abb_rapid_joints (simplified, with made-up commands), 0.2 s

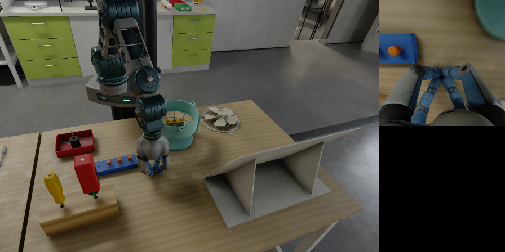R joints -21 -17 30 114 0 36 -33, 503 278 18, 0 0 -100, 34 94 1, 11, tips 0 -15 158, 15 0 158, 0 15 158, -16 0 157. Torso joints 567. Base. Camera 1036 395 654, -78 -1 -62, -7 99 8
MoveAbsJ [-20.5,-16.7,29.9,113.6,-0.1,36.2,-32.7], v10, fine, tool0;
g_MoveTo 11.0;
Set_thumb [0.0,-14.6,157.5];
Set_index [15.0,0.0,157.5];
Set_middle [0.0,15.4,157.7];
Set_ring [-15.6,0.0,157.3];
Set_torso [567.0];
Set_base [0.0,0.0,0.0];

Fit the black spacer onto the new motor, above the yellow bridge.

MoveAbsJ [-20.5,-16.7,30.2,113.7,-0.1,35.9,-32.7], v10, fine, tool0;
g_MoveTo 0.0;
Set_thumb [0.0,-13.3,157.4];
Set_index [13.7,0.0,156.7];
Set_middle [0.0,12.5,157.4];
Set_ring [-14.3,0.0,156.5];
